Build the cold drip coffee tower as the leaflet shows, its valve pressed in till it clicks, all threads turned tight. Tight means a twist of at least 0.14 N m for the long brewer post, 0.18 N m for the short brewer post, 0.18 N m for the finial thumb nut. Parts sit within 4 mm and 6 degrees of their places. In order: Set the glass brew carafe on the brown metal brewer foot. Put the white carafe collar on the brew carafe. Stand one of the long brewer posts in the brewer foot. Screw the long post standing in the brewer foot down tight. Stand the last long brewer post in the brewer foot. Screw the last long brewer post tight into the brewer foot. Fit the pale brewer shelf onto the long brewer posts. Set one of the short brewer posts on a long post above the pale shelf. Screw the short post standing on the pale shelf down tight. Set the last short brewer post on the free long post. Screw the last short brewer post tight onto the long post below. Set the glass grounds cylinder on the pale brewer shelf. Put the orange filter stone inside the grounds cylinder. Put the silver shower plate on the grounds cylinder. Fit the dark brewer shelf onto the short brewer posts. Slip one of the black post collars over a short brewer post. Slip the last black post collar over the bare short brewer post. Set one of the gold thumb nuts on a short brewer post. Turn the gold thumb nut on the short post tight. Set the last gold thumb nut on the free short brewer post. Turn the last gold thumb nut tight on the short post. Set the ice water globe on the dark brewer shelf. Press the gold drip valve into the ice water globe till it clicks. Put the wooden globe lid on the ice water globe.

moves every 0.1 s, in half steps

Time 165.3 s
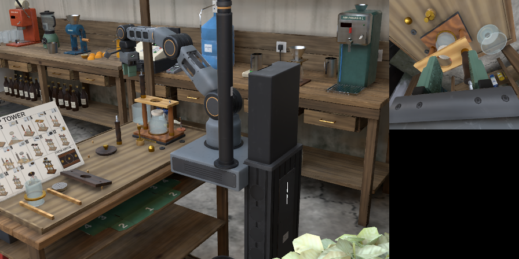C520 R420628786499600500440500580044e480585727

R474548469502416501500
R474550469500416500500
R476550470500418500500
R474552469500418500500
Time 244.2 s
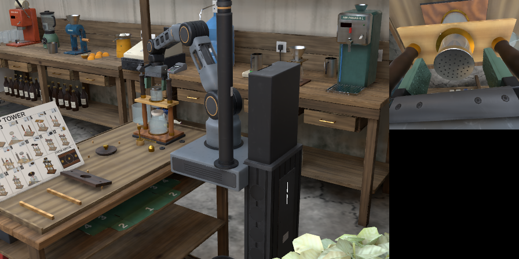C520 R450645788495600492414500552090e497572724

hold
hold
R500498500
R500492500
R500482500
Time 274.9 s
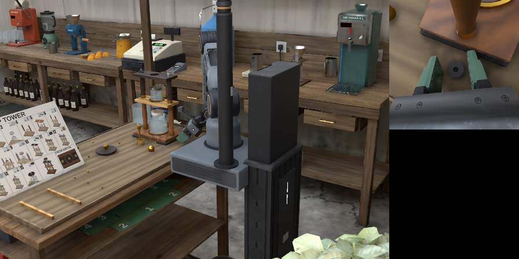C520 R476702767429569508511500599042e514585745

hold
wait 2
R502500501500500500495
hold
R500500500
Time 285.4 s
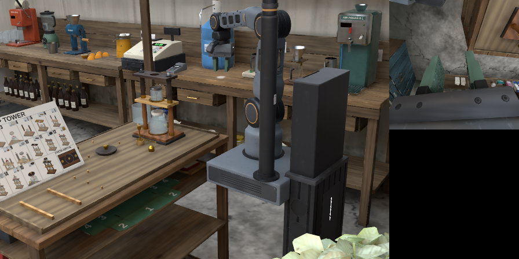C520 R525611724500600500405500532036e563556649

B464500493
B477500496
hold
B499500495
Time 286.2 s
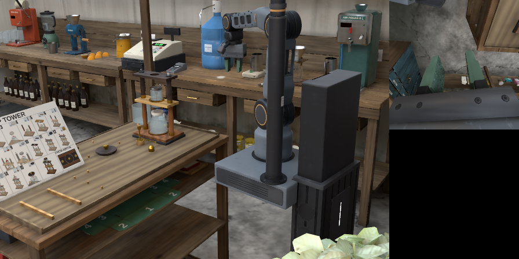C520 R538611720500600500408500538036e571556643

B500500462
R503500499 B501500456
B501500451
B501500445
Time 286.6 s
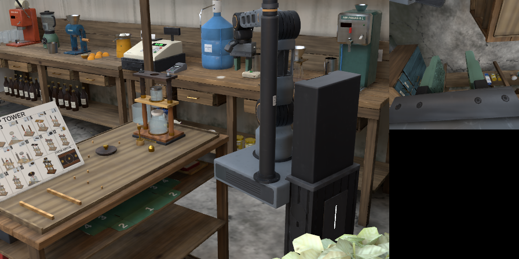C520 R549611725500600500414500550036e571556644

B501500440
B501500435
B501500431
R502500501 B501500427
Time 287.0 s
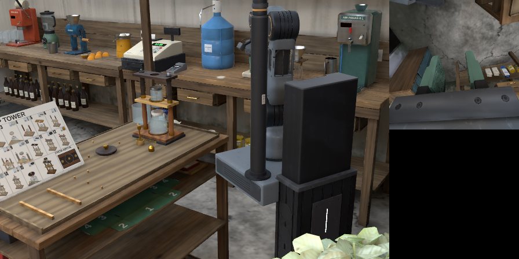C520 R565611729500600500425500566036e572556645

B501500423
B501500420
B501500418
B501500416
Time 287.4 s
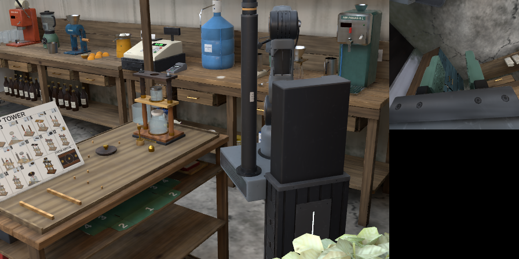C520 R586611730500600500443500582036e573556647

B501500414
B501500412
B501500412
B501500412
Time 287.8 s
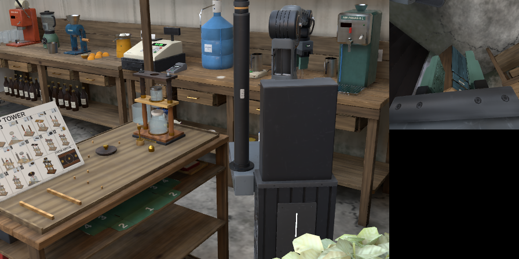C520 R606611727500600500462500593036e574556649

B502500413
B502500415
B501500416
B501500419
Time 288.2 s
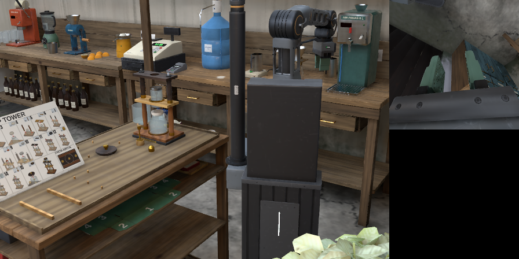C520 R628611716500600500490500599036e576556650

B501500421
B501500425
B501500429
B501500434
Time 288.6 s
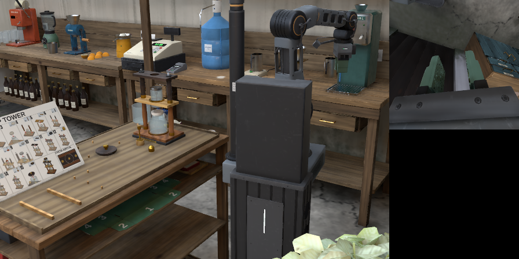C520 R642611705500600500509500600036e578556650

B501500439
B501500444
B501500449
B501500455
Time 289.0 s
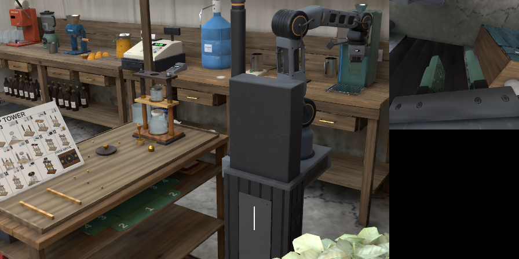C520 R652611692500600500528500596036e579556651

B500500461
B500500467
B500500474
R499500502 B501500481
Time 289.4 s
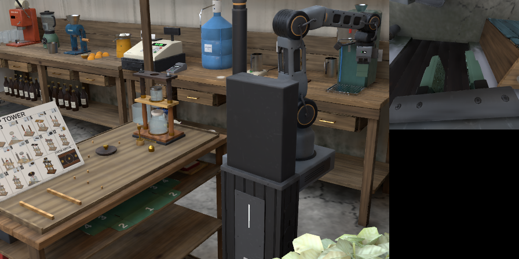C520 R657611686500600500536500593036e580556651

B501500488
B500500494
B501500502
B503500510
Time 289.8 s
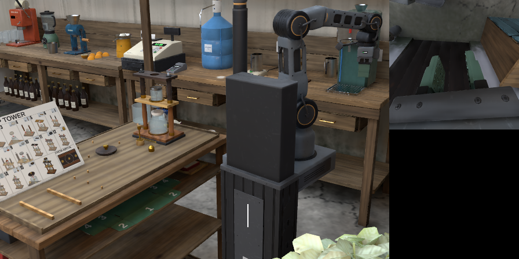C520 R657611685500600500537500593036e580556651

B507500519
B510500528
R499500502 B513500536
B515501543
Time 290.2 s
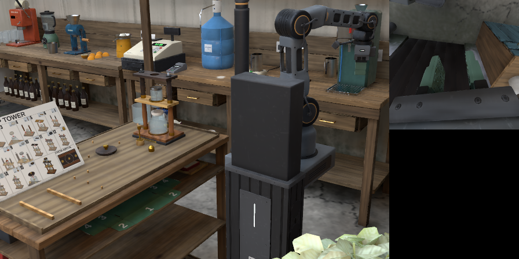C520 R656611695500600500529500596036e582556654

B518501550
B521501556
R499500502 B523501561
B525502567
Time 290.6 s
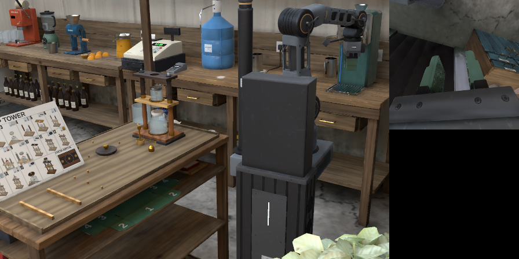C520 R652611715500600500512500599036e586556661

B527502572
B528502575
B529502577
B530502582
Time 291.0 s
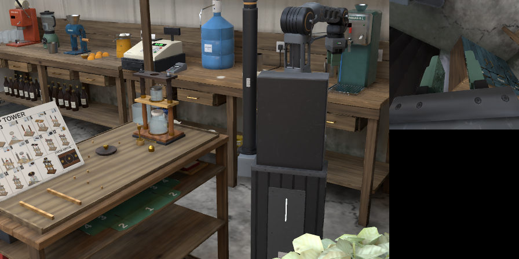C520 R641611739500600500490500599036e589556671

B531503584
B532503585
B532503584
B531503582
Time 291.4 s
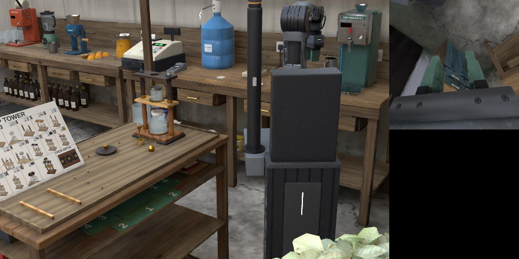C520 R623611763500600500465500594036e590556684

B530503582
B530502578
B529502575
B527502572
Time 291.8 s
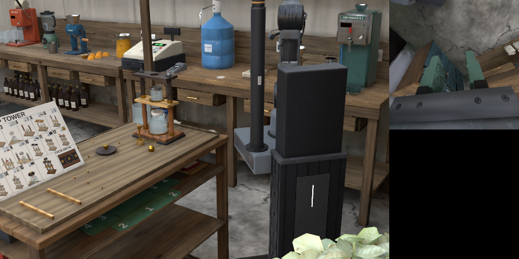C520 R605611779500600500447500585036e588556696

B525502569
B523502562
B521502557
B519501550
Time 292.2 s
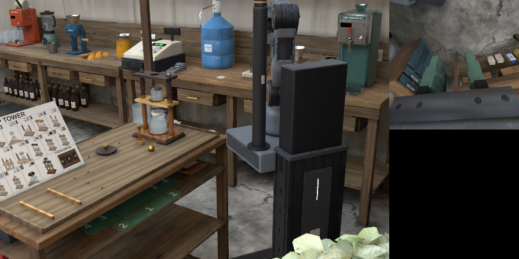C520 R583611790500600500430500571036e584556705

B516501543
B513501536
B510501530
B508501521
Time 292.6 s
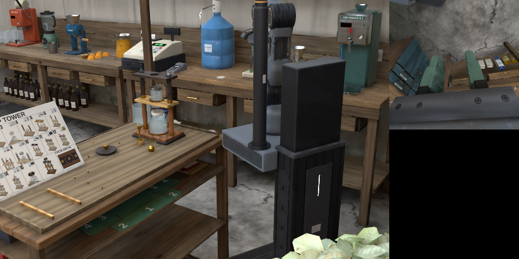C520 R572611793500600500423500564036e582556709

R502500501 B505501512
hold
hold
hold
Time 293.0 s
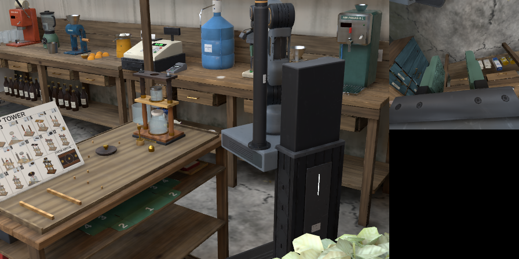C520 R571611794500600500423500563036e581556711

hold
B500500500
B501500505
B505500517
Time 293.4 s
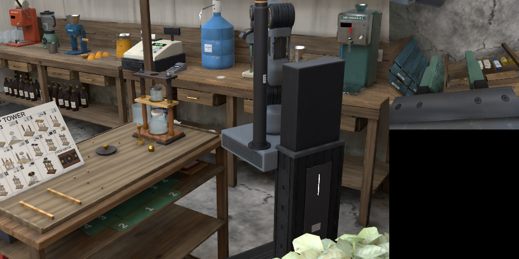C520 R570611794500600500422500563036e581556711

B509500535
R497500501 B513501549
B516501559
R498500499 B518501565
